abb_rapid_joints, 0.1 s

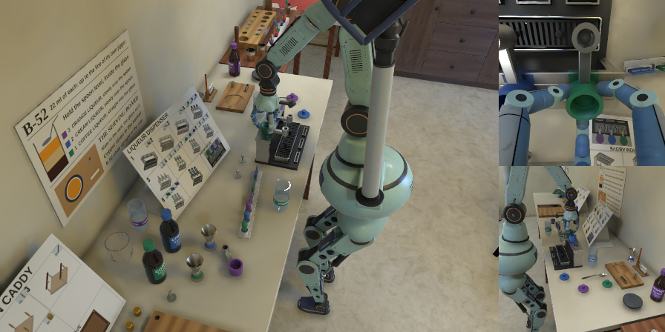R joints 7 2 134 3 37 -69, 307 -31 143, -1 2 -100, 50 86 1, 36, tips 0 -24 145, 25 14 146, -22 14 145. Torso joints 288. Base. Camera 43 1186 1094, 19 -71 -68, -96 -27 0
MoveAbsJ [6.5,1.9,134.4,3.1,37.3,-68.7], vmax, fine, tool0;
g_MoveTo 36.3;
Set_thumb [0.0,-23.7,145.1];
Set_index [24.7,13.9,145.8];
Set_middle [-22.2,14.2,145.0];
Set_torso [288.1];
Set_base [0.0,0.0,0.0];

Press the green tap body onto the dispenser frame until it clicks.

MoveAbsJ [6.4,3.6,134.7,3.1,35.5,-68.6], vmax, fine, tool0;
g_MoveTo 21.5;
Set_thumb [0.0,3.2,130.3];
Set_index [-13.2,-7.4,119.5];
Set_middle [14.1,-3.4,120.4];
Set_base [-0.2,0.1,0.0];
